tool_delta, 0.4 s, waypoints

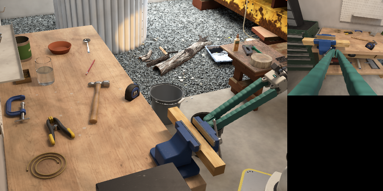R 273 791 1016, -82 52 -23, -28 0 96, 0. Camera 1749, 1 55 83, 100 -2 0

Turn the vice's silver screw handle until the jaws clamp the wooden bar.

R541453480514513493501
